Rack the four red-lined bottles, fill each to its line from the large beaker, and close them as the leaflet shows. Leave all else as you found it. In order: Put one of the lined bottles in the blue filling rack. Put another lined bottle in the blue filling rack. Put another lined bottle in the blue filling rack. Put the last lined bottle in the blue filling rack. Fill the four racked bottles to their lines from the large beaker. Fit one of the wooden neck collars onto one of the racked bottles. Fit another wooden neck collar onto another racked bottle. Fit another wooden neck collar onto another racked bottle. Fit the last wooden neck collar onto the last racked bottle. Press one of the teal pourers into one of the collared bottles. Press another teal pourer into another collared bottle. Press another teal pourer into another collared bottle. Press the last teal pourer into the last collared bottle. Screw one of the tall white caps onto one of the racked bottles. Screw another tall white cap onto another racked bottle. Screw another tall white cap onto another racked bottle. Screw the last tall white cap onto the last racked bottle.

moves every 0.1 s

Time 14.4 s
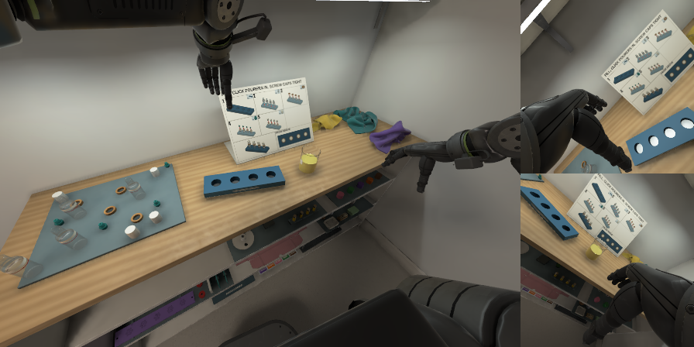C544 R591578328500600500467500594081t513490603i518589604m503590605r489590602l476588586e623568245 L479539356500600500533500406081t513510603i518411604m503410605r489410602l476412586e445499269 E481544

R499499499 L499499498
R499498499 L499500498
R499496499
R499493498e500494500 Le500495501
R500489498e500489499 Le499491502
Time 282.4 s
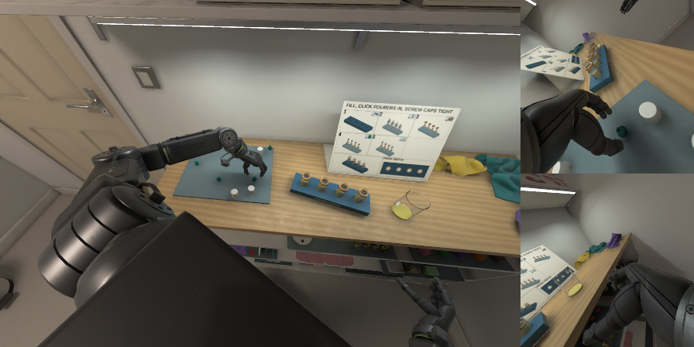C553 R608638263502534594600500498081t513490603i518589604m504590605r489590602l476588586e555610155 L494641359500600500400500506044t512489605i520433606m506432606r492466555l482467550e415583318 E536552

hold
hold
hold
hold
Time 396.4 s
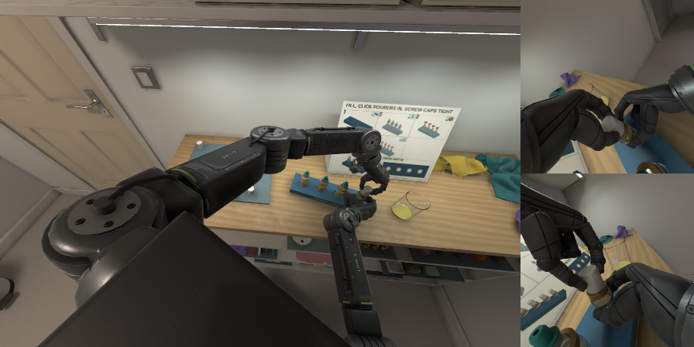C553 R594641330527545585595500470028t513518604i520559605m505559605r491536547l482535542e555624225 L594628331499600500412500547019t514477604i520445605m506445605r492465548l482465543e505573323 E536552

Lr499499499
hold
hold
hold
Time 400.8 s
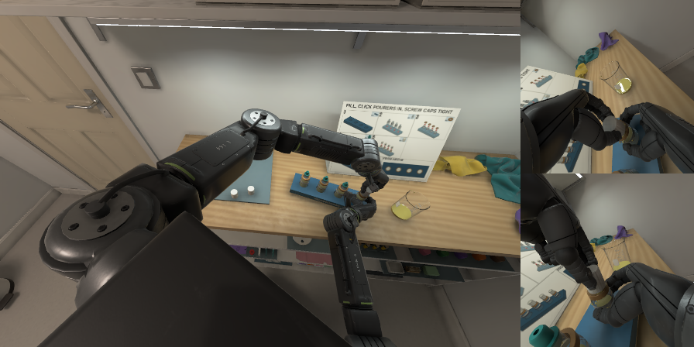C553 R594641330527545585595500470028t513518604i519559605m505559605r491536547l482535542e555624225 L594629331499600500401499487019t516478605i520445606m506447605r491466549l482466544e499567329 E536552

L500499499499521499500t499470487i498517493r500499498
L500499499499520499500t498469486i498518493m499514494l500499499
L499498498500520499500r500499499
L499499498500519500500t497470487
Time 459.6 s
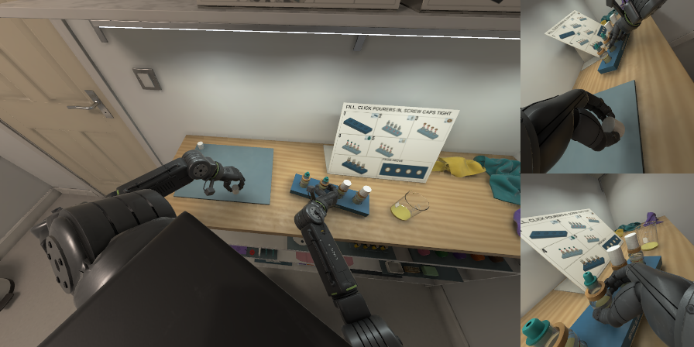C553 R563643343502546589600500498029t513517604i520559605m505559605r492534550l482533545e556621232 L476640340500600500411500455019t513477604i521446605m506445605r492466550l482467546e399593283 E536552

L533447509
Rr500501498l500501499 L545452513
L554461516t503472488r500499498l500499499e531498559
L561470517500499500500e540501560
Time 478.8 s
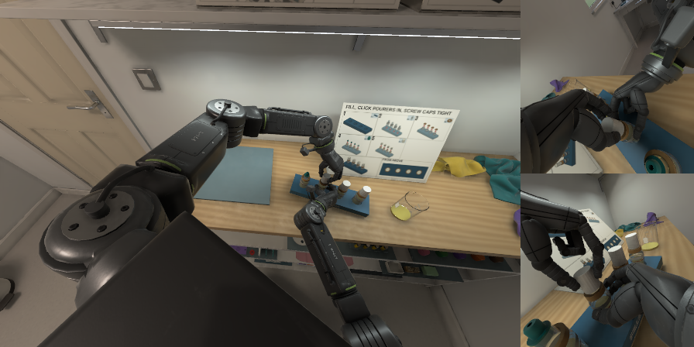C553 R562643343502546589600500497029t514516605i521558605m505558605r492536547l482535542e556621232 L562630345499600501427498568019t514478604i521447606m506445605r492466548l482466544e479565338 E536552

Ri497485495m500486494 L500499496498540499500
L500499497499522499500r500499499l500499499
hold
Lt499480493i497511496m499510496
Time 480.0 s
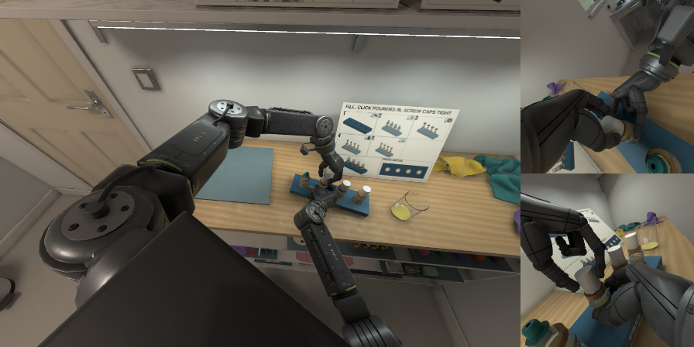C553 R562643343502546589600500498029t514516605i520558605m506558605r492536547l482535542e555621232 L562630345498600502418497557025t514480605i521443606m505443606r492465547l482465543e480565337 E536552

L499498498500432498500t500504500i499493499m500495500r500500502l500501502e475454512
Re501499501 L499497496499439497500t499503500r500501505l500501504
L499498495499447497500r500501504e504452501
Re500497502 L499498495498453498500t499500500i500499500e504473499
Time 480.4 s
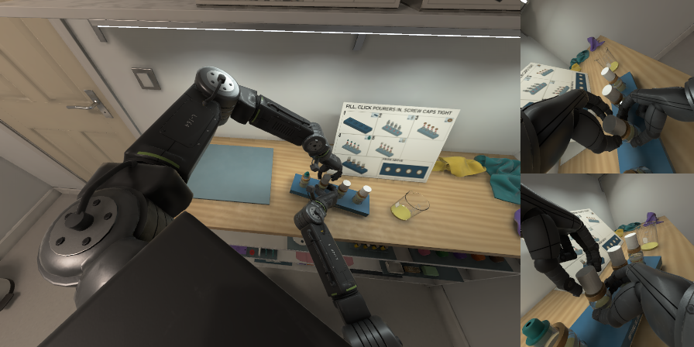C553 R562642343502546589600500498029t514516605i520558605m506558605r492536547l482535542e556621232 L562630345498600502400498503033t513483605i520437605m505438606r492466551l482466546e475550340 E536552

Re499498501 L499499496499448499500i500501500r500500502l500500501e500501500
L500498498500439499500l500500501e501519499
L501497500502430498500r500500502l500500501e513523497
L503496501503427497500r500500502l500500501
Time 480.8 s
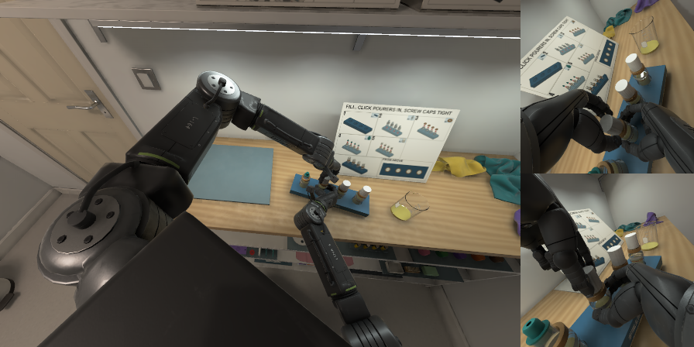C553 R562643343502546589600500498029t513516605i520558605m506558605r492536547l482535542e556621232 L561630344497600498421497439032t513483605i520438605m505438606r492466553l481466548e475552340 E536552

L503496501503438498500l500500501e529515492
L502498499502455499500r500500502l501501502e528509492
L501498499502473500500
L499499498501486500500
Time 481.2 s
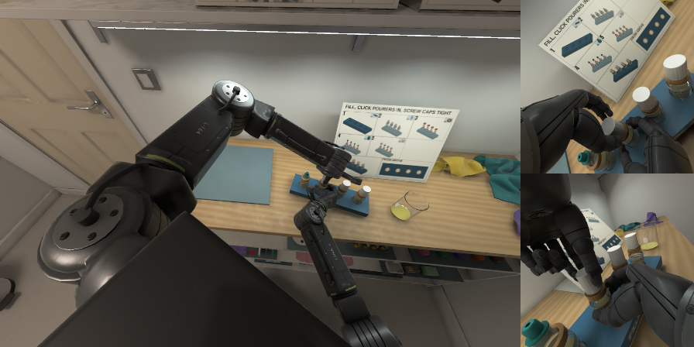C553 R562643343502546589600500498029t513516605i520558605m506558605r492536547l482535542e555621232 L562630345500600500457500410032t513483605i520438605m505438606r492467556l482467550e483556338 E536552

L499499499
hold
hold
hold
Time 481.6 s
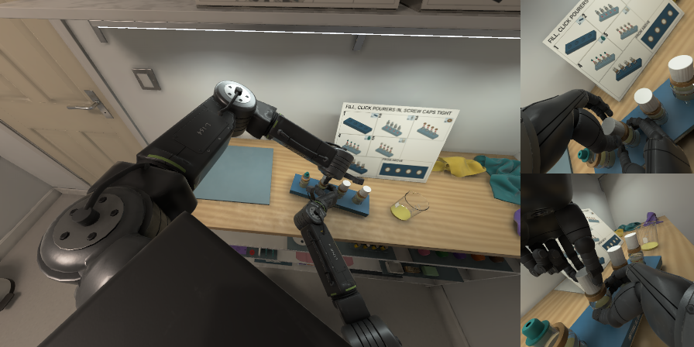C553 R562643343502546589600500498029t513516605i520558605m506558605r492536547l482535542e555621232 L562630345500600500460500408032t513483605i520438605m505438606r492467556l482467550e484556338 E536552

L500499499500501500500t500495500i500504500m500506499
L500499499500502500500
L500499499500503500500t500495500i500505500m500506500
L500500499500503500500t500501500i500505500m500505500
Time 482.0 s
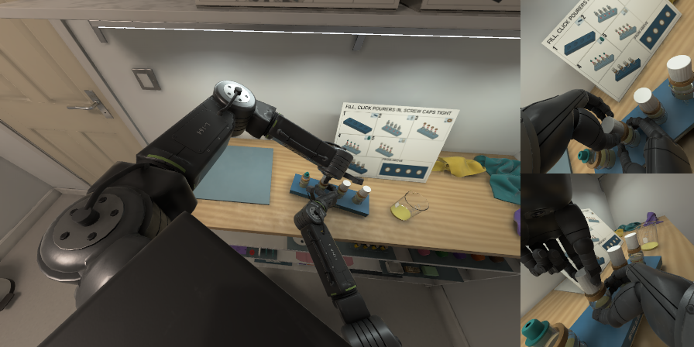C553 R562643343502546589600500498029t513517605i520558605m506558605r492536547l482535542e555621232 L562630345500600500459500409024t513480605i520443605m505444605r492467556l482467550e484556338 E536552

L500500499500503500500m500505500
L499500499500506500500i500505500m500499500
L499500499500522500500i500505500
L499500498500541500500i500503500e476491507
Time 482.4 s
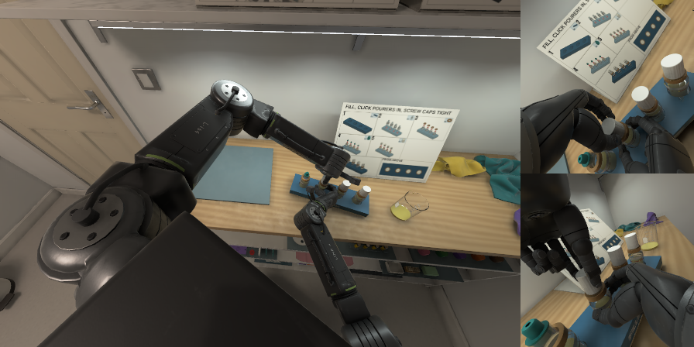C553 R562643343502546589600500498029t513516605i520558605m506558605r492536547l482535542e555621232 L562630345500600500448500414024t513482605i520447606m505444606r492467556l482467550e482555338 E536552

Re501499501 L499500499500556500500t500489498i499503499m500506498r500500499
L499499498500562500500t501480494i499507497m499511496r500500498l500500498
L499498499500559499500t502475492i498511496m499513495r500500497
L499498499500552499500t501477492i498512495l501500498
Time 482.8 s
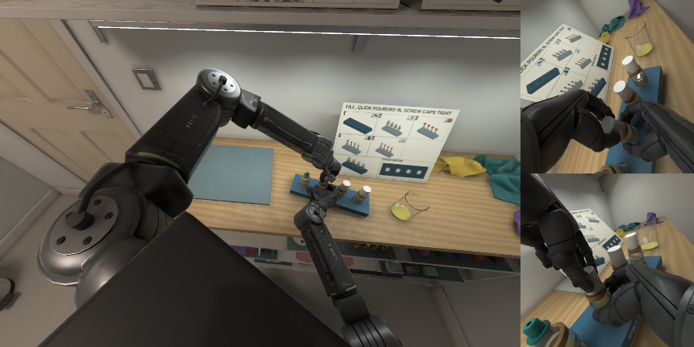C553 R562643343502546589600500498029t513516605i520558605m506558605r492536547l482535542e556621232 L562630344498600500411498454019t514478604i520446605m505446605r492467554l482467548e476551340 E536552

Re500499502 L501497500500546498500i498513495r500500498l501500498e500489500
L502497500500544498500r500500498e493514501
L502498501500544498500r500500498l500500498
L501498500499546498500
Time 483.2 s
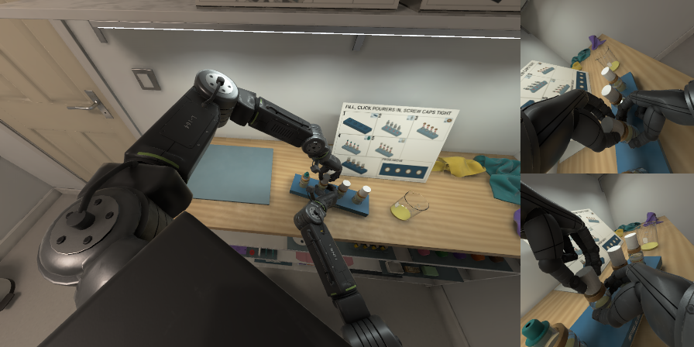C553 R562643343502546589600500498029t514516605i520558605m506558605r492536547l482535542e555621232 L562630345498600501400498506019t514478604i521447605m505447605r492467551l483467546e474551340 E536552

L500498499499552498500r500500498l500500498
L499498498498559498500
L500498498498564498500
L500498497498565498500t500478493r500499498l500499499e553522481
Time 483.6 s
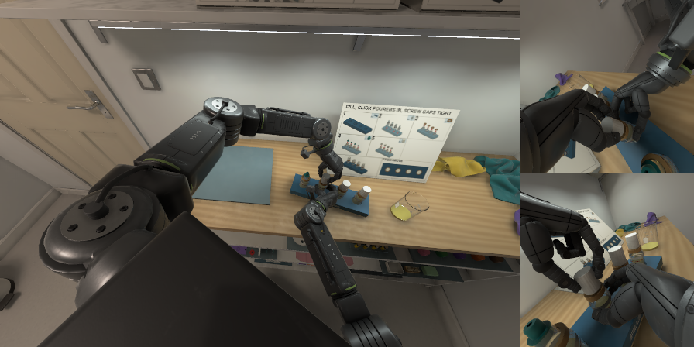C553 R562643343502546589600500497029t514516605i520558605m506558605r492536547l482535542e556621232 L562630345498600501421498561019t514478604i521447605m505447605r492467549l482467544e477564338 E536552

L500498496498550498500
L500497496499531499500
hold
Lt500480493i498511496m500510496r499499499l500499499
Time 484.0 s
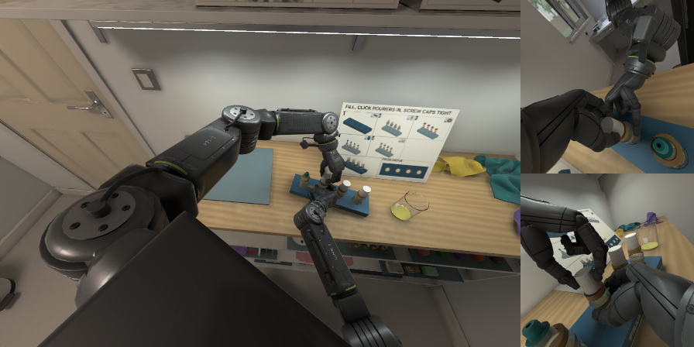C553 R562643343502546589600500497029t514516605i520558605m506557605r492536547l482535542e555621232 L562630345500600500447500585019t513479604i521447605m505447605r492466548l482466544e488567334 E536552

L499498499500502500500t499484495i498509497m500508497
hold
Lt499484496r500499499
Rt500531489i498486496
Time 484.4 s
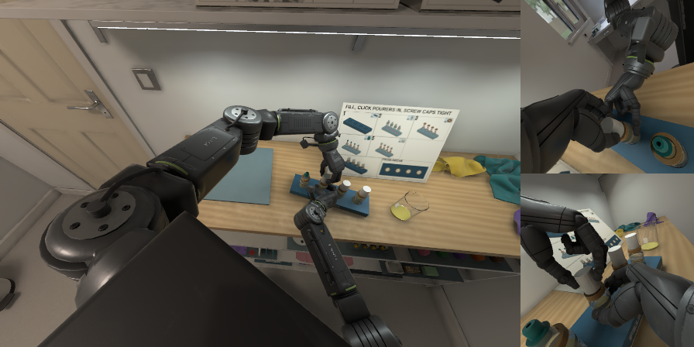C553 R562643343502546589600500497029t514516605i520558605m506557605r492536547l482535542e555621232 L562630345500600500448500585020t512479604i520447605m505446605r491465547l482465543e488567334 E536552

L500498498t500487497i499507498m500507498
L500498498500496500500t500495499i500503499m500503499
L500498498500489500500t500500499i500499500m500499500r500501500
L500499499501471500500t500501500i500499500e473494511
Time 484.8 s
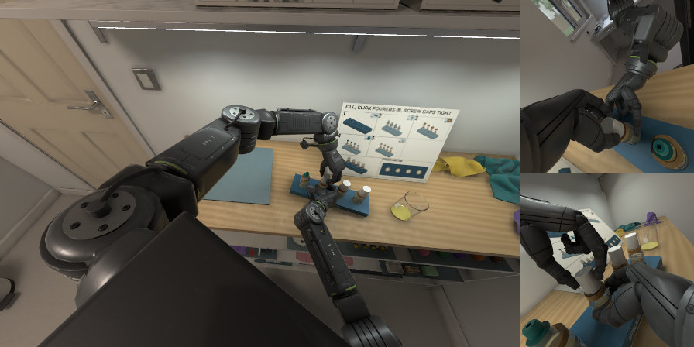C553 R562643343502546589600500498029t513517604i520558605m506558605r492536547l482535542e555621232 L562630345500600500443500582023t513480604i521445605m505445606r492465547l482465543e487567335 E536552

L499499499501452501500t500501500i500498500m500498500
L499499499501439500500t500502500i500498500m500498500e454477516
L499499498500434499500t500505500i499495500m500494500r500500501l500500501
L500498497499438498500t500503500i499495500r500500503e483454509
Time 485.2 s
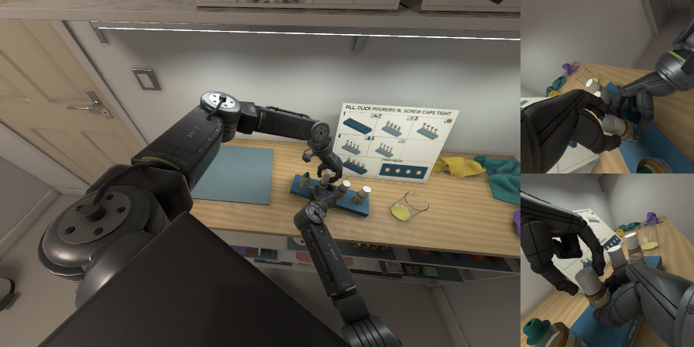C553 R562643343502546589600500498029t512517604i520558605m506558605r492536547l482535542e556621232 L562631345497600502406497534030t512483604i520441605m505441606r492465547l482465543e476562339 E536552

Re501501501 L500498496499444498500t500501500i499495500r500499505l500501504e498451503
Rt503530490m499485494 L499498495499451498500i500498500r500501505l500501503e504464501
Re501497502 L499498495499452498500r500501503l501501505e499489500
L499499496499445498500i500501500m501500500r500500502
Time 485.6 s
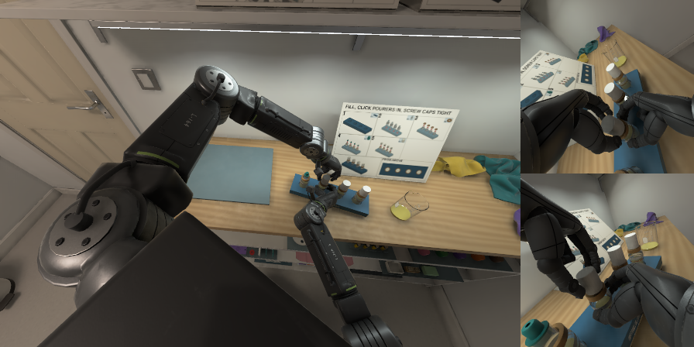C553 R562643343502546589600500498029t513517604i520558605m506558605r492536547l482535542e555621232 L561630345497600500401498488033t512484604i520437605m505438606r492466553l482466547e474549340 E536552

L501498499500436498500r500500502l501501502
L502497501502428498500l500500501e519525495
L503496501503429498500r500500502l500500501e531515492
L502497500503443498500l500500501e534509491
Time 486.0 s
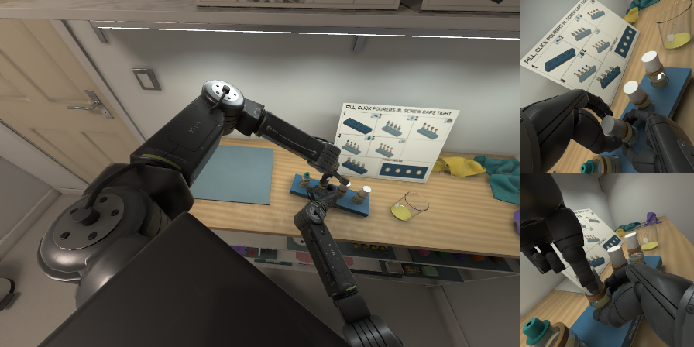C553 R562643343502546589600500498029t513517604i520558605m506558605r492536547l482535542e556621232 L562631345499600498438498422032t512484604i520438605m506438606r492466555l482467550e477556339 E536552

L502498499502461499500
L500498499501478500500
hold
L499499499
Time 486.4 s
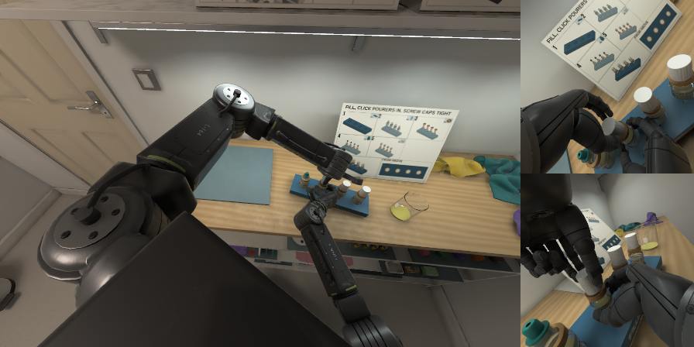C553 R562643343502546589600500498029t513517604i520558605m506558605r492536547l482535542e556621232 L562630345500600499460500408032t512484604i520438605m506438606r492466555l482467550e483557338 E536552

hold
hold
L500500499501501500500t500499500i500501500m500502500
L500500499501502500500t500495500i500505500m500506500
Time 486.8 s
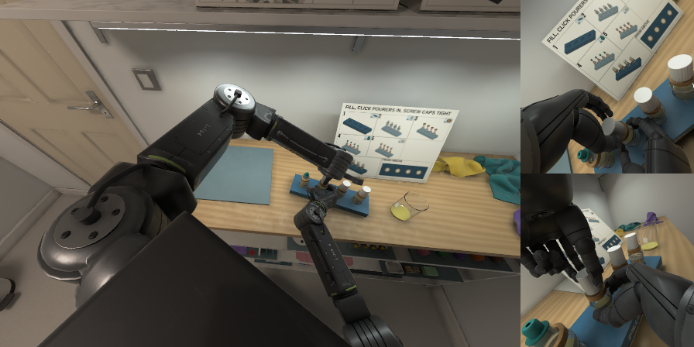C553 R562643343502546589600500498029t513517604i520558605m506558605r492536547l482535542e556621232 L562630345500600500460500408031t513483604i520439605m506440606r492466556l482467550e483557338 E536552

L500499499500503500500i500505500
L500499499500503500500t500495500i500505500m500506500
L500499499500503500500t500501500i500505500m500506500
L500499499500507500500i500505500m500501499
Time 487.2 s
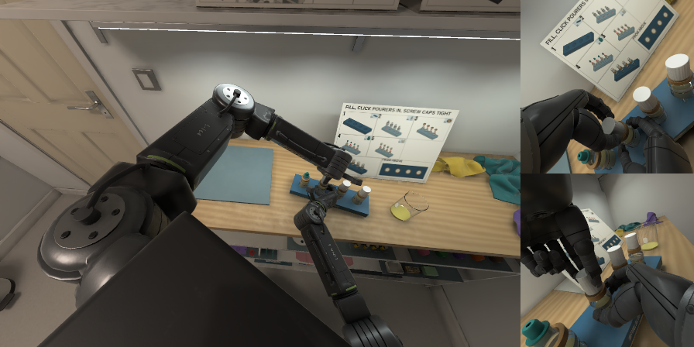C553 R562643343502546589600500498029t513517604i520558605m506558605r492536547l482535542e556621232 L562630345500600500457500410024t513482605i520445606m506446606r492466556l482467550e483557338 E536552

L500500499500525500500i500506500
L499500499500547500500t500497500i500501500m500503499e475490507
Re500501501 L498500499500565500500t501485497i499505498m499508498r500500499l500500499
Re501501501 L498499498499572499500t502473491i498511495m499513495r500500497l500500498e480474505
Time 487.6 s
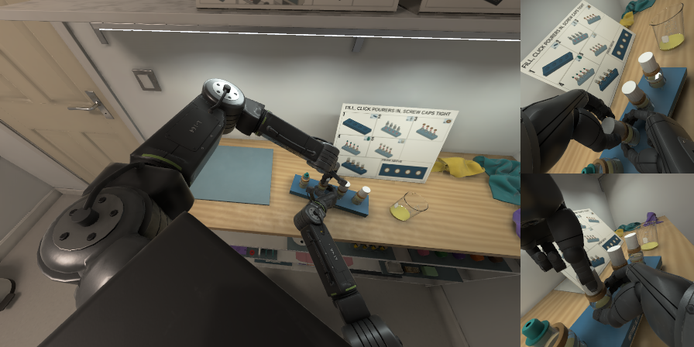C553 R562644343502546589600500498029t513517604i520558605m506558605r492536547l482535542e556621232 L562631345498600500421498439020t514480605i520447606m505447605r492466555l482467550e477555340 E536552

L499498499500561498500t502468487i498516494m499516493
Rt504530490 L501497500500545497500i498516494l501500498e496485501
Re499500501 L501497501500530497500t502471488m499517492r500500498l501500498e497497500
L501497500500524498500r500500498
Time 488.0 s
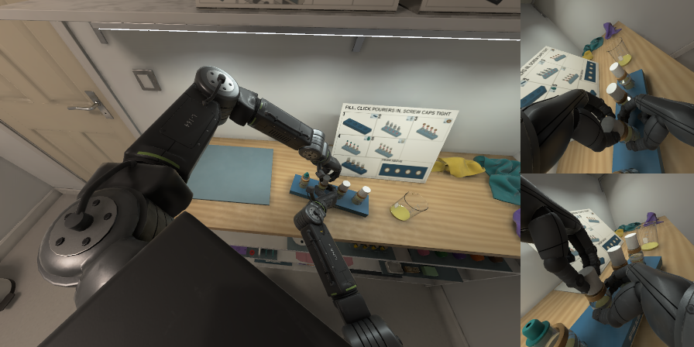C553 R562643343502546589600500498029t513517604i520558605m506558605r492536547l482535542e556621232 L562631345499600500402499481018t513478604i521447605m505447606r492466552l483467547e474550340 E536552

L500498499500521499500r500500498l500500498
L500498499500521499500
L500498498500520499500t501472488r500500498l500500498
L500498499500521499500
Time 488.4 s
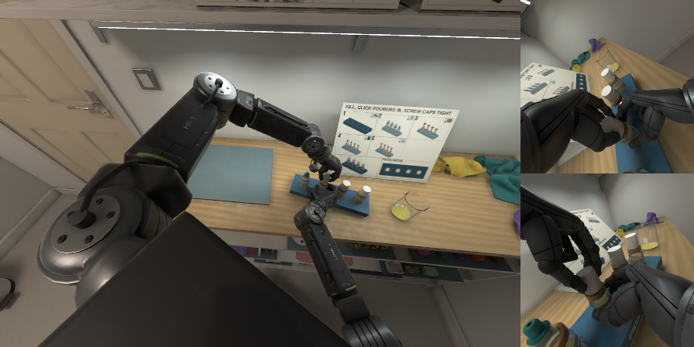C553 R562643343502546589600500498029t514517605i520558605m506558605r492536547l482535542e555621232 L562630345500600500400500505018t514478604i521447605m503448605r492466550l482467545e473552340 E536552

L500498498500521500500
L500499498500521500500i496517493r500499498l500499499
L500498498500520500500
L500499499500520499500
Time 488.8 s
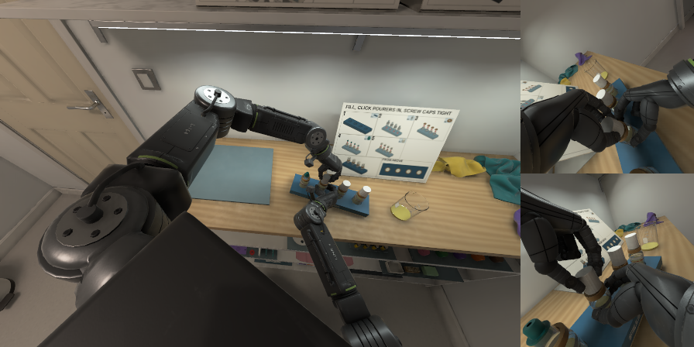C553 R562643343502546589600500497029t514517605i520558605m506558605r492536547l482535542e555621232 L562630345500600500404500526018t514478604i519447605m503448605r492465548l482466544e472559340 E536552

L500498499500520499500
L500498499500521500500t500472488r499499499l500499499
L500498498500521500500
L500499498501521500500t498472488e515507496
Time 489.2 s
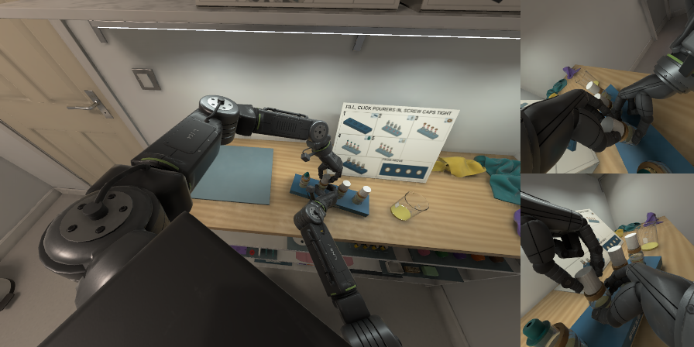C553 R562643343502546589600500497029t515516605i520558605m506558605r492536547l482535542e555621232 L562630345500600499412500547018t515478604i519446605m503449605r491465547l482465543e474564339 E536552

L500499498501520500500
Rt501530490 L499498499500520500500
L499498499500520500500t497472488m502516491r500499500
L499498499500521500500
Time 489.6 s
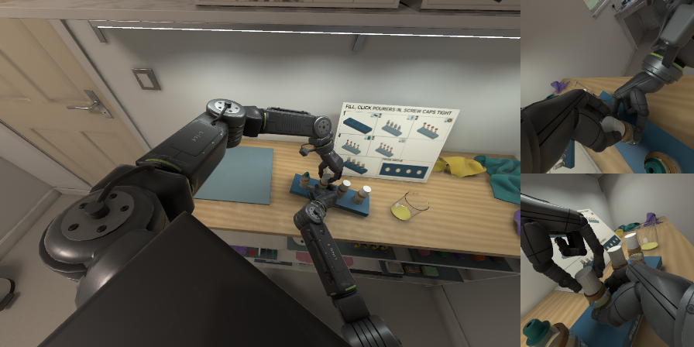C553 R562643343503546589600500497029t515516605i520558605m506557604r492536547l482535542e555621232 L562630345500600500423500564019t516479604i519446605m507448605r491464547l482465543e478565338 E536552

L500499498500521500500t495471488m500515491
Rt500531489i498488496m499488496 L499499498500520500500t494470488i498516494m496515493e524501493
L499499498500517500500
L499498499501513500500
